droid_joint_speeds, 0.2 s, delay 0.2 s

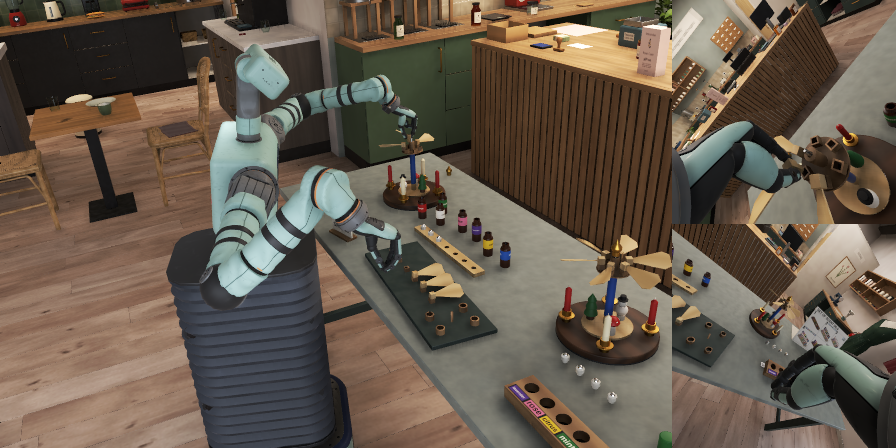R joints -20 75 67 110 125 -115 45, 320 -545 311, 0 0 -100, 100 -8 0, 0, tips 12 36 104, 18 44 105, 3 41 105. L joints 46 84 -24 100 92 -88 65, 542 427 222, -1 1 -100, -98 -21 1, 2, tips 13 -29 104, 13 -49 106, 5 -37 53. Torso joints 228. Base. Camera 207 -1564 928, 3 89 -45, 99 -8 -10

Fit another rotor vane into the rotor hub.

[0.00, 0.00, 0.00, 0.00, 0.00, 0.00, 0.00, 1.00, 0.000, 0.000, 0.000, 0.000, 0.000, 0.000, 0.000, 0.000, 0.000, -0.06, -0.01, 0.00, 0.01, -0.06, 0.06, -0.01, 0.99, 0.000, 0.000, 0.000, 0.000, 0.000, 0.000, 0.000, 0.000, 0.000, 0.000, 0.000, 0.000, 0.00]
